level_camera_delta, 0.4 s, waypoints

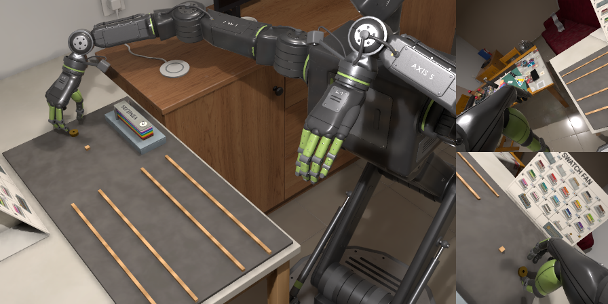R -493 1046 1368, 0 100 2, -64 2 -77, 36, tips 15 21 124, 23 72 125, 6 72 125, -10 40 66, -21 39 59. L 126 755 856, 0 100 0, 68 0 74, 96, tips 15 12 123, 21 -106 124, 4 -106 125, -13 -107 122, -28 -104 102. Base. Camera 1945, -4 65 76, 100 6 0

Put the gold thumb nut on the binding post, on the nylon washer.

R498535503500497499501t500499500i500500500m500500500r500500501l501500500 L500500500 B500500500
